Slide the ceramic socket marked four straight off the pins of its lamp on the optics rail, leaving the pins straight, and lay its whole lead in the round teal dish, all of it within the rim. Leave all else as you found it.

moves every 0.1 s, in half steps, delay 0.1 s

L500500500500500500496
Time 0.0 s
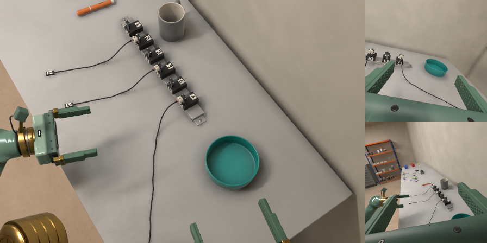C564 R523672295467506594594498533110e574721208 L453728360597507524525488404110e379758286

L505500503499500502500
L513498509500498506485
L528500517497494511500
L542504526495492518485
R499498498 L553508533492492525500
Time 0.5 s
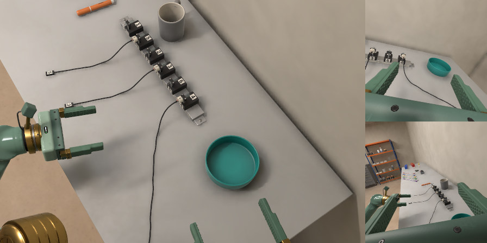C564 R523672295467506594594498533110e574721208 L457729362596513526528488405082e377757289

L563512541491490529484
L568514546492486531500
L570518545494486531485
L568520546494486531500
L567524546492486531491
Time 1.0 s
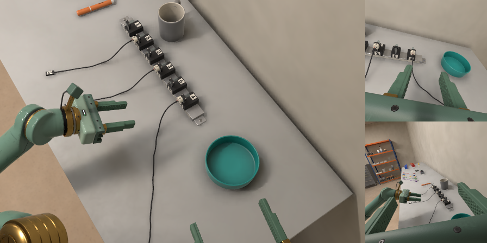C564 R523671295467506594594498533110e574721208 L475733374586540533540491409049e373743316

L567528546490486532500
L564532545492486531500
L556532539494488531500
L549530534493490527500
L534526526495492520500
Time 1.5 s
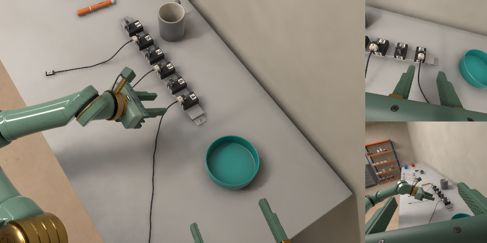C564 R523672295467506594594498533110e574721208 L492741385567564538551497414040e385722345

L524518518498494515500
L511510509498496509500
L504502505
L500500500
hold
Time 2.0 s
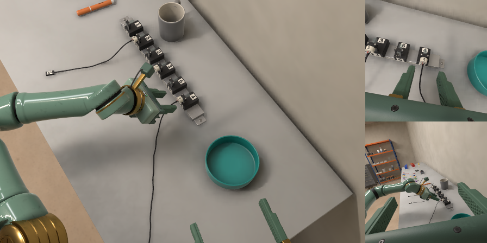C564 R523672295467506594594498533110e574721208 L497744388559571538554500416040e393712354

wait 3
L499498498
hold
hold
L500498500500500500497
L503504503
L506510507500500500495
L512520513
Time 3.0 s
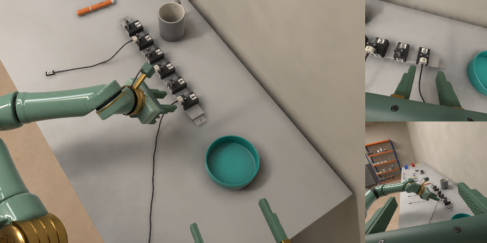C564 R523671295467506594594498533110e574721208 L497745388559571538554500416037e393711354

L517528518500498500495
L520530519
L518528520
L512524515
L509516510
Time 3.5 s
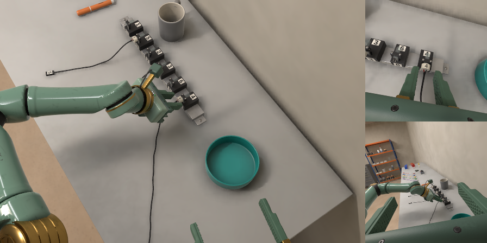C564 R523672295467506594594498533110e574721208 L502752393559571539555500416028e398706358

hold
hold
hold
L500500500498500501495
L502502499
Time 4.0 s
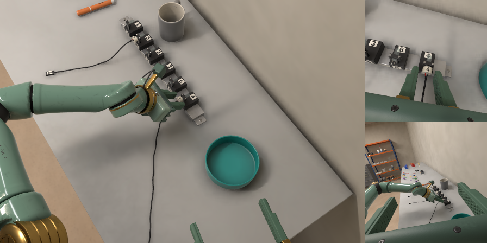C564 R523671295467506594594498533110e574721208 L503754395559571539555500416028e400704359

L502502499500500500492
hold
L498500501500500500493
hold
L498500501500500500493
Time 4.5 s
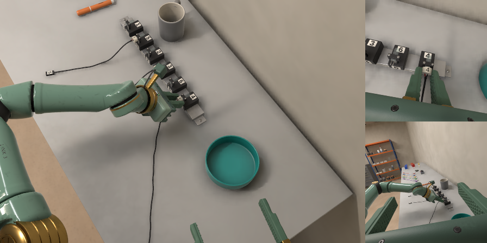C564 R523671295467506594594498533110e574721208 L503754395559571538555500416016e401703359

hold
L498500499
L495500497
L492500494
L490500492
L490500492
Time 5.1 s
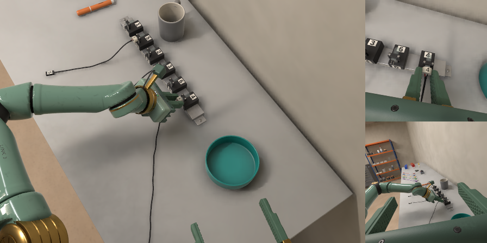C564 R523672295467506594594499533110e574721208 L503754394559571539555500416016e400704359

L490500492
L490500494
L490498494
L489496491
L487498491
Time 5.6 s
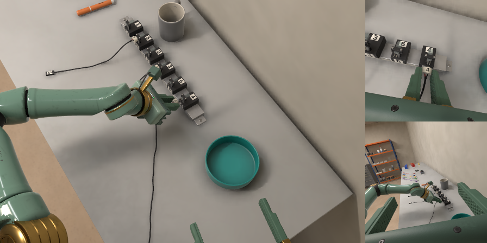C564 R523672295467506594594498533110e574721208 L500754393559571538555500416016e397707357

L492498494
hold
hold
hold
L499478498
L503454495
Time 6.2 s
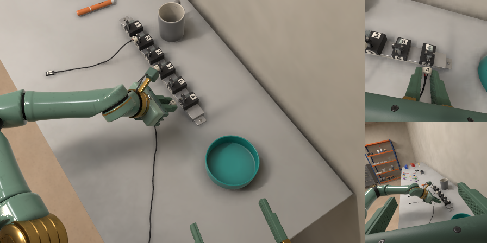C564 R523671295467506594594498533110e574721208 L499754392559571538555500416016e395709356

L511434487
L519422478
L528412467
L537406461
L543408453502500499500
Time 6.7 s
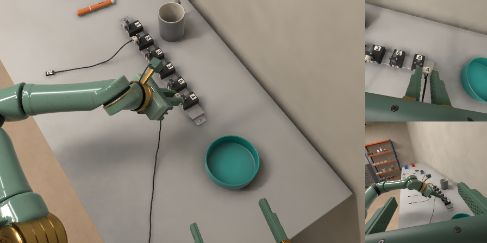C564 R523671295467506594594498533110e574721208 L502739388559571539555500416016e398704358

L548410447
L549414445501502498500e553432510
L551414444
L551418444
L551416444501500498500
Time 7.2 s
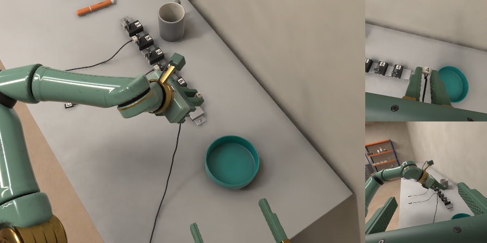C564 R523672295467506594594498533110e574721208 L515713373560570539555500416016e411686361

L551418444
L550416447501500498500
L548412447501502498500
L546408450503502495500e549442474
L542404455e548446470
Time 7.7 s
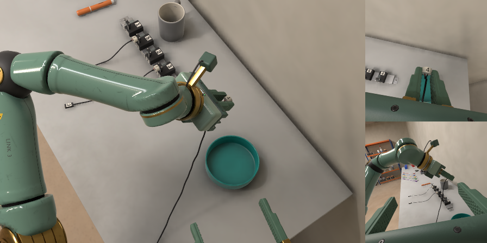C564 R523672295467506594594498533110e574721208 L529691359561569540554500416016e426665356

L535402461501500496500e542446466
L527394472503500495500e531450462
L516390483505500495500e523456463
L506398492
L501410498503500495500
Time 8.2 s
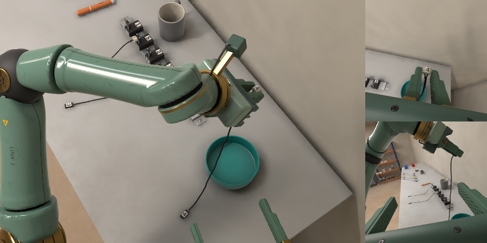C564 R523672295467506594594498533110e574721208 L537664350563566541554500416016e437651347

L499422498503500495500
L500430500503500495500
L500428500503500495500
L500426500503500495500e518482476
L498448501503500497500e518492489
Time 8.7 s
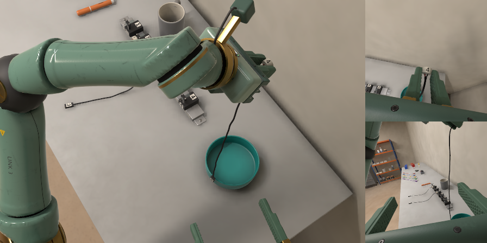C564 R523672295467506594594498533110e574721208 L538643349566563542554499416016e439643338

L499476502e513502503
R498500501 L504492505e512508507
L507498509e515510510
L514500513e525516514
L518502522e532524520
